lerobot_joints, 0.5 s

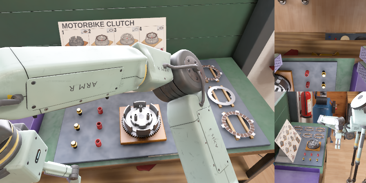R joints -7 118 -56 103 -52 112 -54, 357 344 234, 0 0 -100, 0 100 0, 120. Torso joints 579. Camera 238 178 590, 69 -7 -72, -10 -100 0
{"j1.pos": -6.5, "j2.pos": 118.2, "j3.pos": -56.1, "j4.pos": 103.2, "j5.pos": -51.9, "j6.pos": 111.7, "j7.pos": -53.9, "grip.pos": 100, "t1.pos": 579.2}

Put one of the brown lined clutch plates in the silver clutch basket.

{"j1.pos": -6.5, "j2.pos": 118.1, "j3.pos": -56.1, "j4.pos": 103.2, "j5.pos": -52.0, "j6.pos": 111.7, "j7.pos": -54.0, "grip.pos": 100, "t1.pos": 579.2}
